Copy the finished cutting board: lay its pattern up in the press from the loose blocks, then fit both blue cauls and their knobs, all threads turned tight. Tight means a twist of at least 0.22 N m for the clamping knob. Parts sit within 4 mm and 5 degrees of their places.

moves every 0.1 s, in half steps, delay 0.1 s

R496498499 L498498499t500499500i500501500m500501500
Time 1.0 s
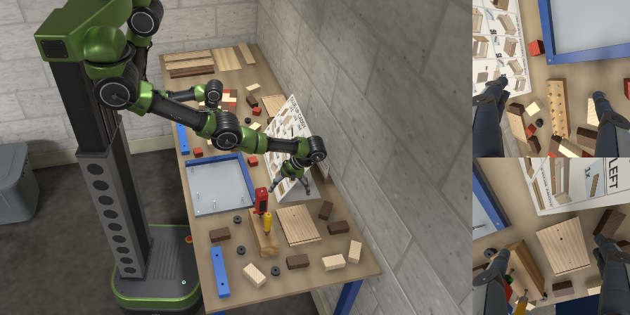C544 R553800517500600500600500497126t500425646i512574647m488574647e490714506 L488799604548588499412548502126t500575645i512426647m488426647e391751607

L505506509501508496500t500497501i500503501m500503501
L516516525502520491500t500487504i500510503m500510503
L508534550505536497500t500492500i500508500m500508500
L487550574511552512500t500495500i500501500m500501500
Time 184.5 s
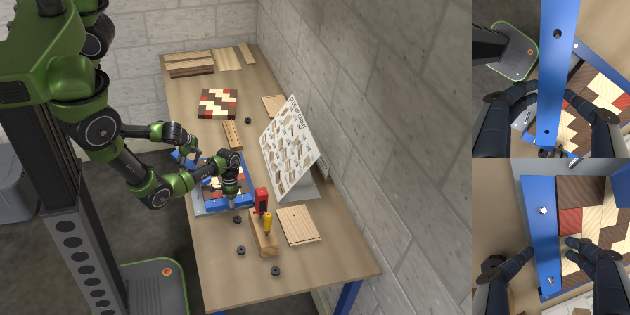C544 R492821524492594532479467592048t500465645i512532646m488531646e433740464 L451808559499600501579500561035t500526645i512474646m488474646e352739551

R495444483490494497500i500500501 L521516458498560496500
R487446443491472495500i500498500 L510514475498534496500
R479464396487448494500t500502500i500497500m500498500
R483484358483428492500t500505500i500497500m500497500
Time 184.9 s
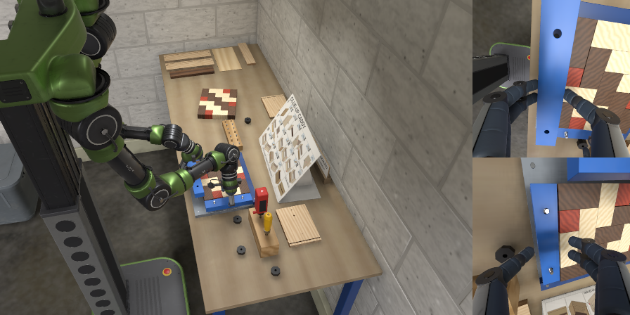C544 R492813520493597525472474593051t500465645i512534647m488533646e430741462 L455811551500600501597500524035t500526645i512474646m488474646e353739552

R496494343483420489500t500502500m500498500 L498498496
R520498341483414486500t500506499i500494499m500495500
R539500346485414483500t500499500i500499500m500500501
R560502358487416482500
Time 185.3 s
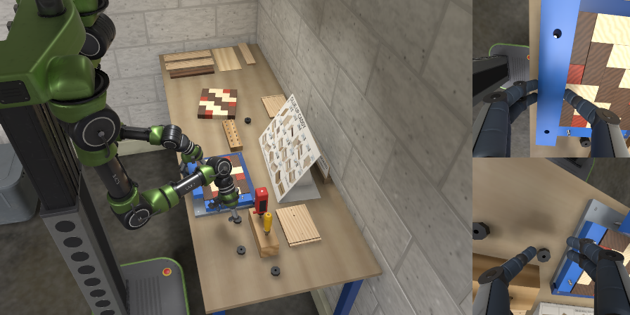C544 R491811494490599511432485572045t500469645i512531646m488531646e417745447 L455811550501600500598499522035t500526645i512474646m488474646e353739552

R570508371488424480500
R564522405491442482500m500501500
R545534438496462486500i500501500
R524530470498480493500
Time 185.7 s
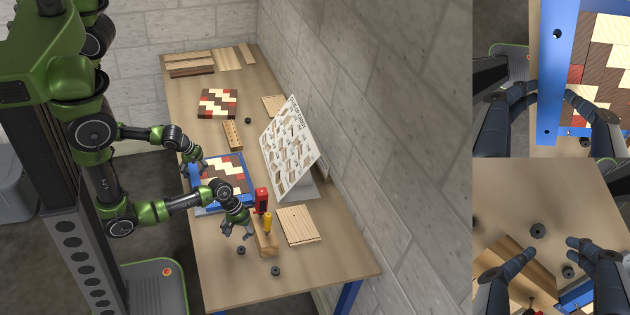C544 R502813471497600501406497533046t500468645i512531647m488531647e409745441 L455811550501600500597499522035t500526645i512474646m488474646e353739552

hold
hold
R498500499
hold
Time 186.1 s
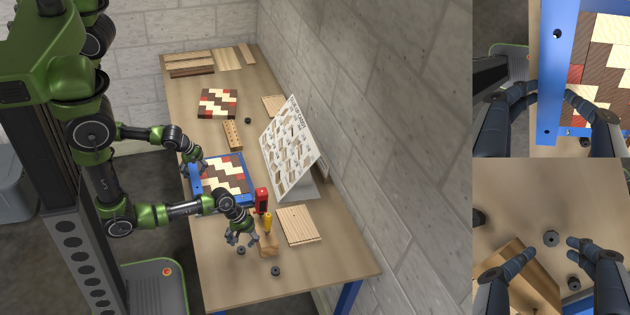C544 R505817467499600500403499525046t500467645i512531647m488531647e409745441 L455811550501600500597499522035t500526645i512474646m488474646e353739552

hold
hold
hold
L499498502
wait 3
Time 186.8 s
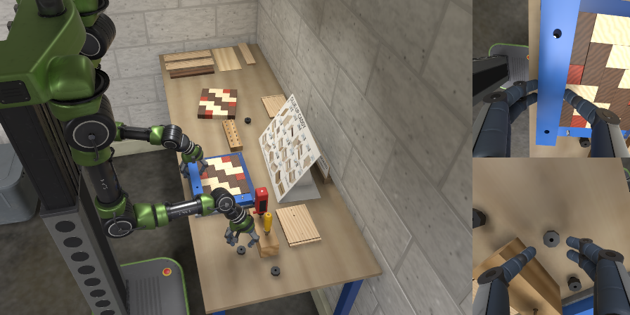C544 R505817467500600500403500525046t500467645i512531647m488531647e409745441 L455811550501600500597499522035t500526645i512474646m488474646e353739551

R498524499501498498500t500504500i500496500m500496499 L496506499500500503500
R498550499t500503500i500497500 L494512498
R496560499t500512497i500491498m500490498 L494516498
R497552500500498500500t500506500i500494500m500494500 L497516497
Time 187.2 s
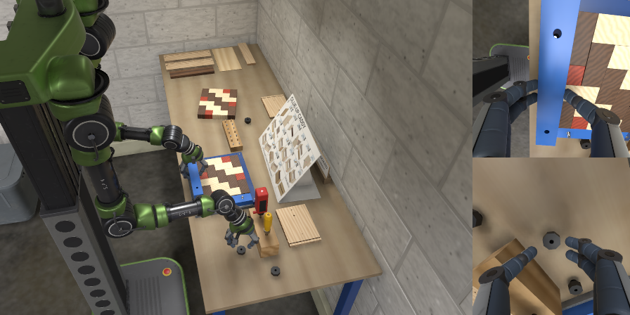C544 R505821467500600500403500524042t500470645i512529647m488529646e409745442 L455812550500600500597500522035t500526645i512474646m488474646e353739551

R497534500 L498518499
R498520499t500501502i500497501m500497501 L497520500
Rt500497501i500501501m500496501 L497514500
R498500499t500501500i500499500m500499500
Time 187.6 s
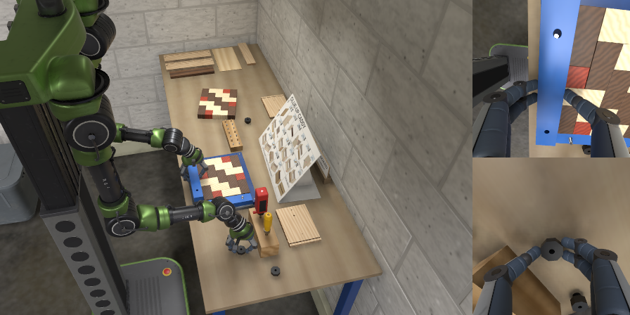C544 R505828467500600500403500523030t500476645i512524646m488523646e411745442 L455816550499600500597500522035t500526645i512474646m488474646e354740552

Rt500511496i500491497m500493497
R498492499t500520493i500485495m500487495
R497474500t500513496i500490497m500491497
R496448502t500512496i500489497m500490497
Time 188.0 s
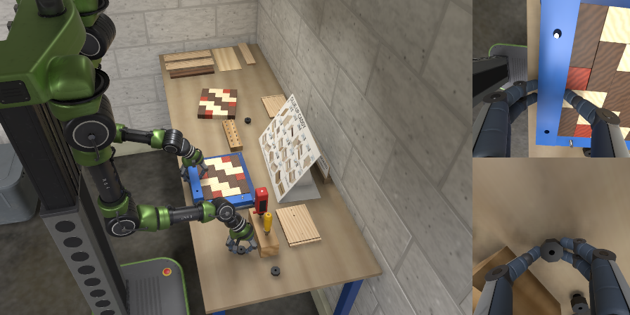C544 R505828467500600500403500523026t500478644i512522646m488521646e411745442 L455817550500600500597500522035t500526645i512474646m488474646e354740552

R487420507500494500500t500515495i500487496m500488496
R473402514500484500500t500516494i500485495m500487496
R446412536500466500500t500517493m500486495
R419434553500450500500t500520492i500482494m500484494
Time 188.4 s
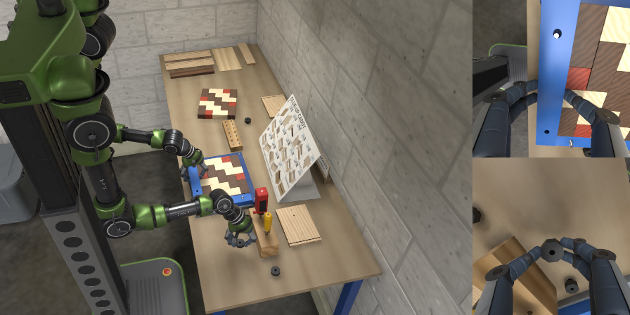C544 R503816468500600500402500520025t500479644i512522646m488521646e407745440 L455817550500600500597500522035t500526645i512474646m488474646e354740552

R408444560500442500500t500522491i500480493m500482494
R415440558500446500500t500523490i500479492m500481493
R435438543500458500500
R456446529502472501500
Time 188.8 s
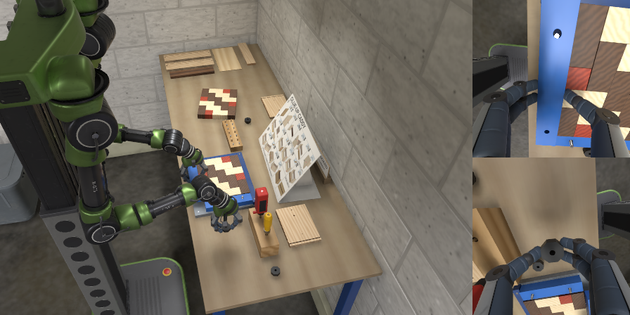C544 R489804478501600500401501488024t500479644i512522646m488520646e396744434 L455817550500600500597500522035t500526645i512474646m488474646e354740552

R476466514
R489484507502494501500
R496496502 Lt500488497
hold
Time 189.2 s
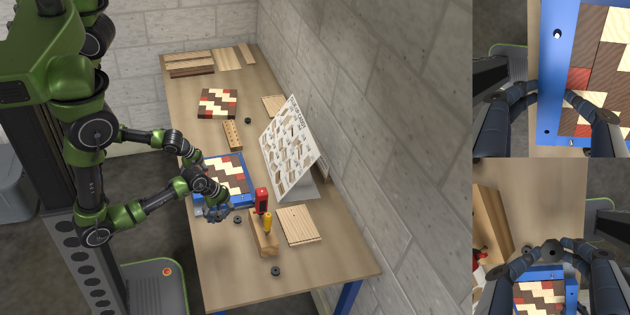C544 R484797481501600500403501476024t500479644i512522646m488520646e393743431 L455817550500600500597500522035t500526645i512474646m488474646e354740552

hold
hold
L503504500m500511497
L507510501501500498500t500491498i500508498m500508498
L506512502503500487500t500497499i500503499m500503499
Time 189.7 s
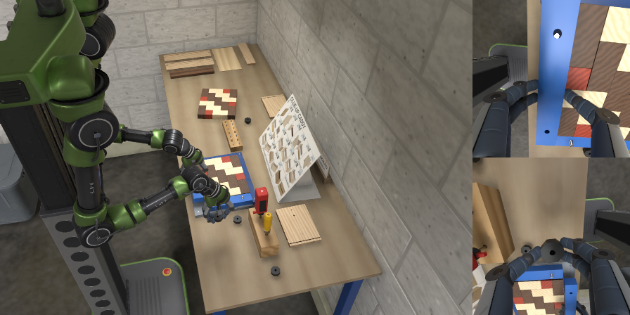C544 R484797482500600500403500476024t500479644i512522646m488520646e393743431 L455817550500600500597500522035t500526645i512474646m488474646e354740551

L504508501506500477500t500501500i500499500m500499500
L502508501508500465500t500503500i500499500m500499500
L500510500509500461500t500502500i500501500m500501500
L497512500510500459500t500503500i500501500m500501500
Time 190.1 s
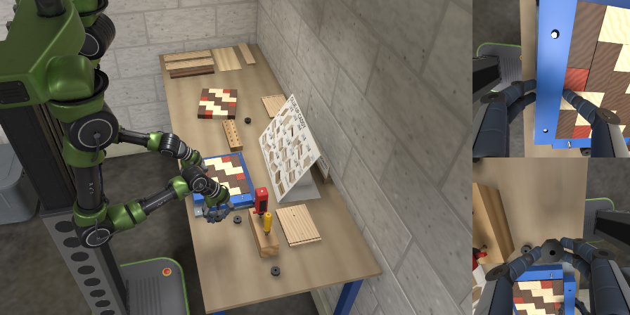C544 R483797481500600501403500476024t500479644i512522646m488520646e393743431 L455819551511599503597489523040t500527645i512470647m488470647e351739553

L497512497509502461500t500504500i500500499m500500499
L495506496503502480500t500506500i500498499m500498499
L493498497497502503500i500498499
L496470499496500515500i500498500
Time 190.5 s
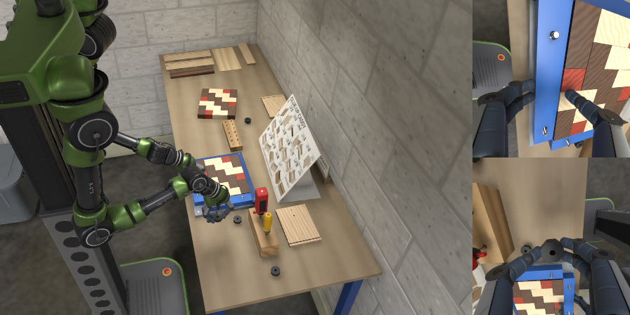C544 R483797482500600500403501476024t500479644i512522646m488520646e393743431 L455821551531595508592468521047t500531645i512468646m488467646e345736557

L500444503497498513500i500499501
L520442539498482509500t500501501
L546460586497462510500
L567482624496446512500i500501500
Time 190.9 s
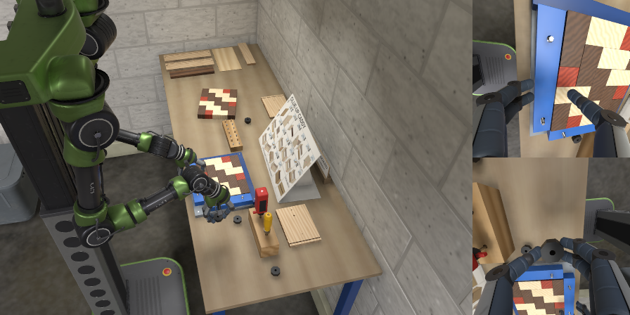C544 R484797482500600500403500476024t500479644i512522646m488520646e393743431 L456814552524597507594475525051t500534645i512466647m488466646e345736555

L578494640494440513500
L580498646494438513500
L580498649492438514500
L579496648490438512500
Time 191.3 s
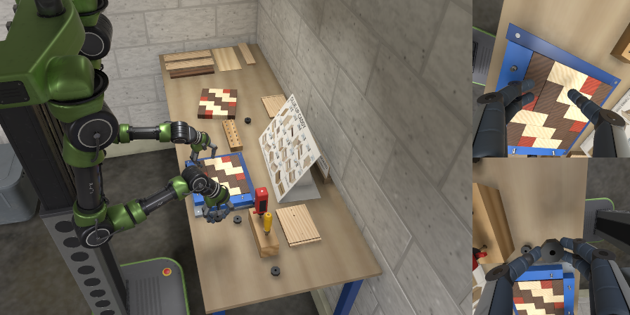C544 R484797481500600500403501476024t500479644i512522646m488520646e393743431 L468812575514599509581484556051t500534646i512466647m488466646e363742545

L577492647491438511500
L576488645490438510500
L574482641491440508500
L563480623492448507500
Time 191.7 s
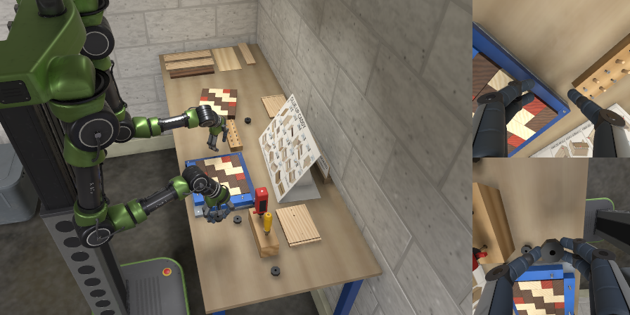C544 R484797482500600500403500476024t500479644i512522646m488520646e393743431 L482811602504600505555494583051t500534646i512466647m488466646e391745552

L549482596493458505500
L528488558496474502500
Rt500522491 L513492526
hold
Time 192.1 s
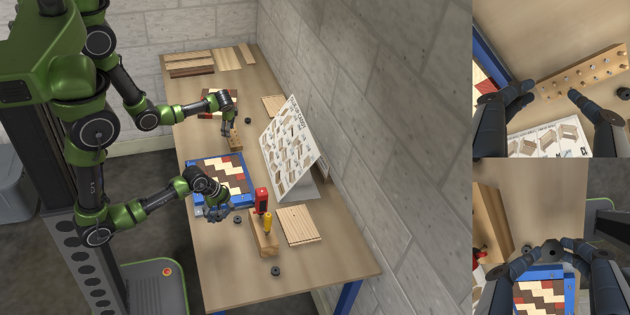C544 R484797482500600500403500476024t500479644i512522646m488520646e393743431 L492808620500600500531500595051t500534646i512466647m488466646e411741563

L498496499
hold
hold
hold
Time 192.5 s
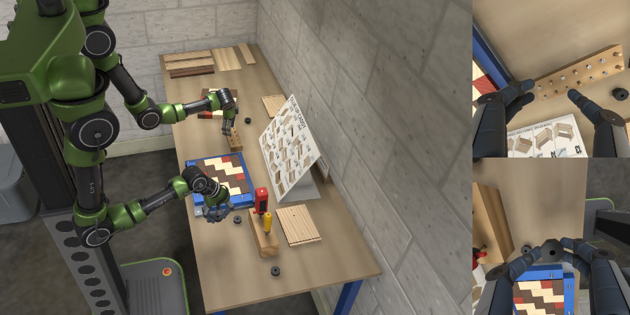C544 R483797482500600500403500476024t500479644i512522646m488520646e393743431 L492808621500600500529500596051t500534646i512466647m488466646e412740564

hold
hold
B504505500
B512514500
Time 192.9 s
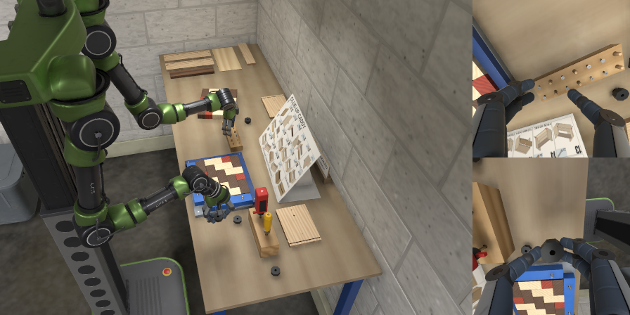C544 R484797482500600500403500476024t500479644i512522646m488520646e393743431 L493808621500600500529500596051t500534646i512466647m488466646e412740564

B522524500
B530533500
B536541500
B540545500
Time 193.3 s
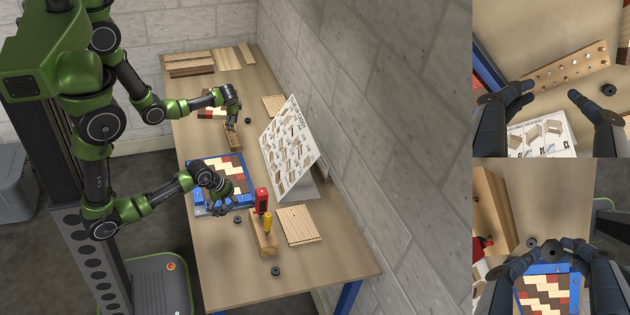C544 R489797491501600501403501476024t500479644i512522646m488520646e399743442 L498807630500600501530499596051t500534646i512466647m488466646e418740575

B541545500
B538543500
B533537500
B526529500
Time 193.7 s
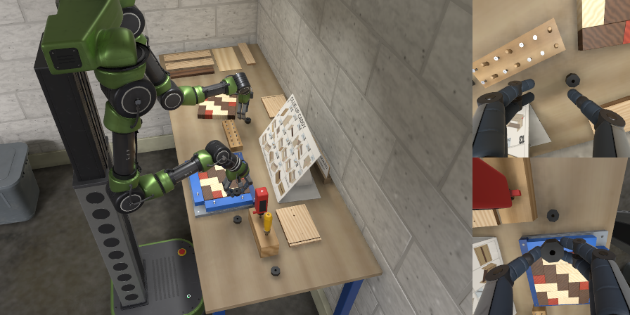C544 R503797516500600500403500476024t500479644i512522646m488520646e411743464 L512809655500600500529500596051t500534646i512466647m488466646e430740597

B517519500
B507509500
hold
hold
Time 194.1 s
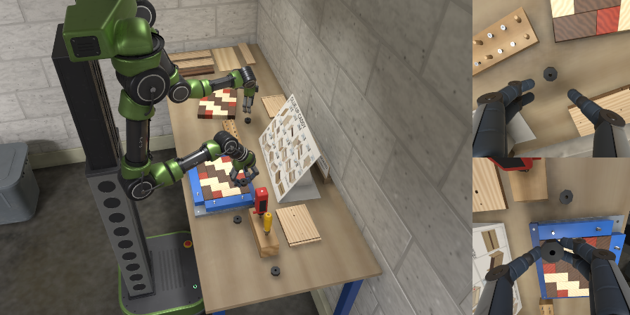C544 R508797526500600500403500476024t500479644i512522646m488520646e416743475 L517809666500600500529500596051t500534646i512466647m488466646e435740607

hold
hold
Rt500521491i500478491
hold
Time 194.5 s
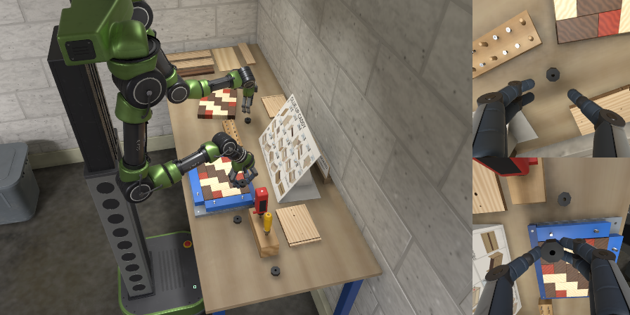C544 R507797525500600501403501476024t500479644i512522646m488520646e417743475 L516808664500600500529500596051t500534646i512466647m488466646e436740607

hold
hold
hold
hold
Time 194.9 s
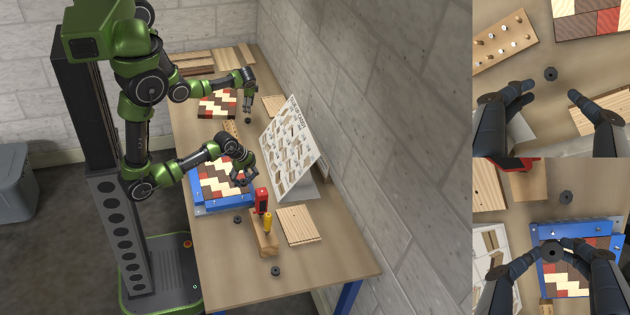C544 R508797526500600500403500476024t500479644i512521646m488520646e417743475 L517808665500600500529500596051t500534646i512466647m488466646e436740607

hold
R500516500 L496516502t500498500i500502500m500502501
R499536502 L493534502500498500500t500496499i500503499m500502500
R494558501 L492546501t500498500i500502500
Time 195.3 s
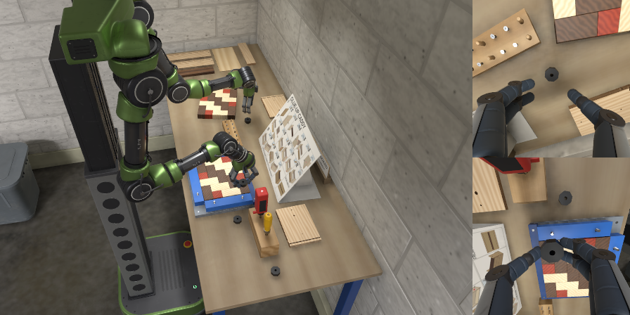C544 R508798525500600500403500476024t500479644i512521646m488520646e417743475 L516809665500600500530500596051t500534646i512467647m488467646e436740607

R494568501 L493542499m500501500
R493564499500500500500 L496528499t500501500
R494550501
R496530499
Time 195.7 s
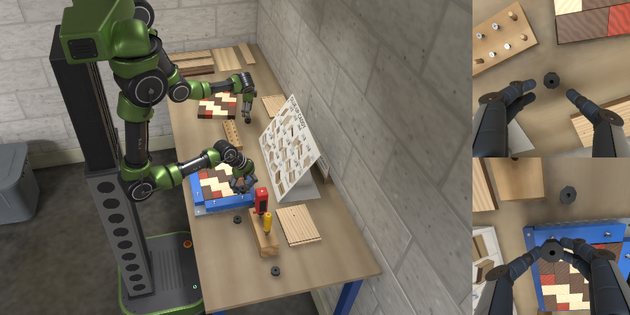C544 R507809526500600500403500476024t500479644i512521646m488520646e417743475 L515816665500600500529500596047t500532646i512468647m488468646e437740608

hold
hold
hold
hold
R499506502 L498524499t500498500i500502500m500502500
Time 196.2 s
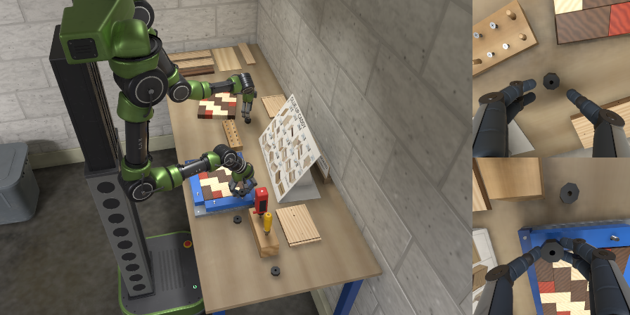C544 R507813526500600500403500476024t500479644i512521646m488520646e418743475 L515817665500600500529500596047t500533645i512469647m488468646e437740608

R500514503 L499550502500498497500t500490498i500508499m500507499
R502518504 L499560502t500495500i500505500m500505500
R500516503 L500552500t500493500i500508500m500508500
R500514500 L498534499500500500500t500497501i500504500m500504500
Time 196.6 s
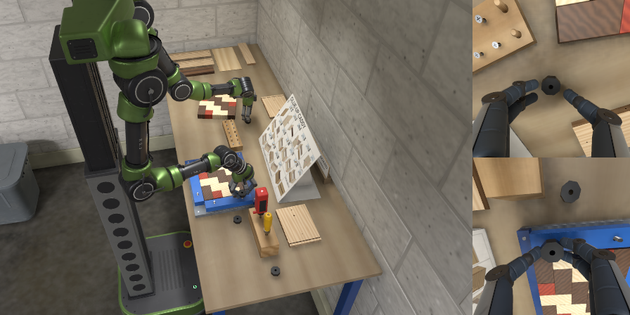C544 R507815526500600500403500476024t500479644i512521646m488520646e418743475 L516824665501600500528500596036t500526644i512474646m488473646e439739609

R498512499500506500500 L498518499t500496500i500505500m500504500
R497510497500538500500t500519493i500480492m500483493 Lt500499500i500501500m500504500
R498504499500572500500t500514495i500484494m500487495 Lt500498500i500502500m500501500
R498502499500602500500t500518494i500483494m500485495 Lt500487496i500509497m500508498
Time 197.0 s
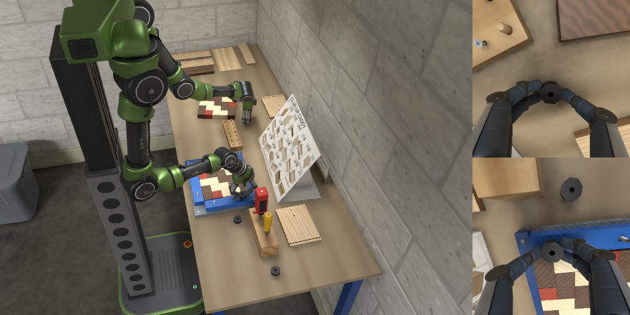C544 R507817526500600500402500482024t500479644i512521645m488520645e420743476 L516828665500600500528500596030t500524645i512477647m488478646e441738610

R498502499498616499500t500521492i500481493m500484494 L498498499t500479492i500515495m500514495
R498502499498622499500t500523491i500480492m500483494 L498476499t500482492
R500502497498624499500t500521492i500482493m500484494 L498448496t500483493i500515495
R500500497498594499500t500510497i500492497m500493498 L488420477t500484494
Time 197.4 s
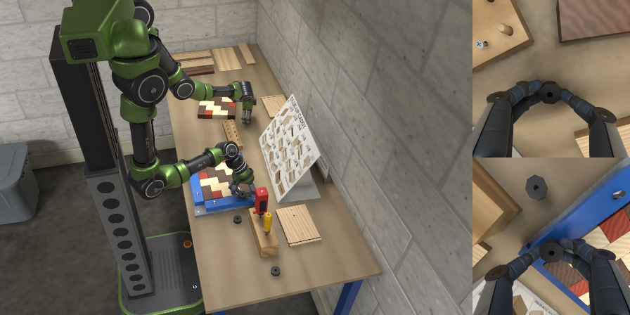C544 R507817526500600500412500547024t500478644i512520645m488519645e427745479 L516828665500600500528500596025t500521644i512478646m488478646e440738610

R498500499497552500500t500499500i500500501m500501500 L470404448i500516495m500515495
R498498499501488506500t500498500i500501500m500502500 L449416413t500480493i500519494m500518494
R498496499504434511500t500497500i500502500m500503500 L435438383t500478491i500521493m500520493
R497492497506396515500t500497500i500503500m500504500 L424466367t500476490i500522492m500521492
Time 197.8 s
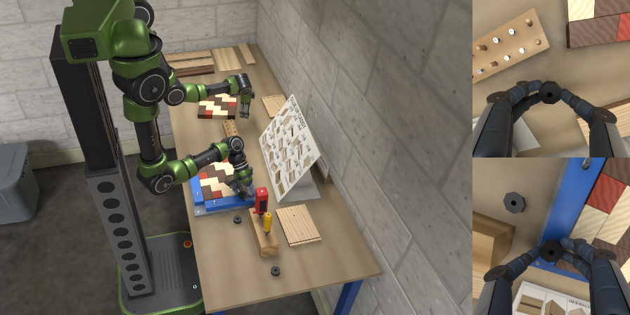C544 R507817526499600500435500576028t500476644i512522646m488521645e432745483 L511813658501600500528500596025t500521644i512478646m488479646e429742603

R497490497506382515500t500493500i500508500m500509500 L422482360t500477490i500521492m500519493
R498490499506378515500t500491501i500508501m500509501 L422494360499502502500t500478491i500520493
R500490500506378515500t500492501 L422496360
R502492501505406509500t500497501 L421494362m500518493
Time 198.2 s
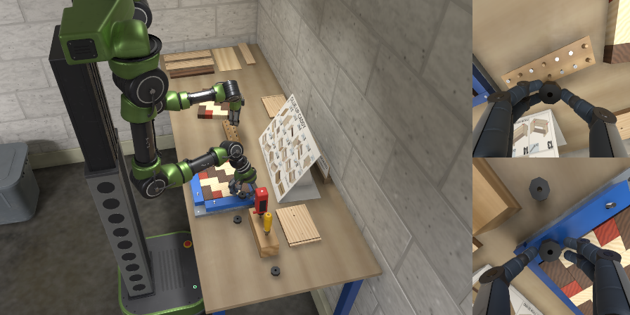C544 R506816526488599499402489518042t500469645i512528646m488528646e426745480 L498808634501600501528499596025t500521644i512479646m488479646e410745593

R503494500505448504500t500501500i500502500 L421486362t500479491i500519493
L423478366
Ri500501500 L425470370t500479492
L434468388499502502500
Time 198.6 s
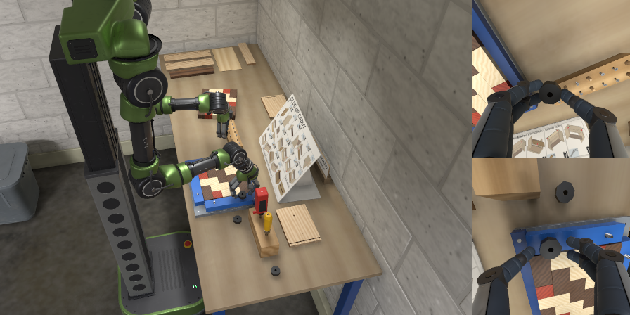C544 R507815526485599496404484476048t500466645i512532646m488531646e425745480 L484806610501600501529499596025t500521644i512479646m488479646e393744593

L449470410
L467480442
L484490472497500500500
Lt500480492m500517494
